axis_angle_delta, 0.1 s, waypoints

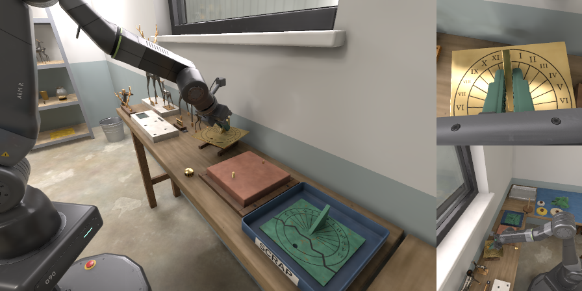R 535 403 82, 33 55 -77, 86 -51 0, 8. Camera 626 -292 383, -15 87 -47, 99 15 -3

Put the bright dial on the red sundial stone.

position: 5.3 -8.3 1.0; rotation: 0.00 0.01 -1.00 7.4; gripper: 0.0
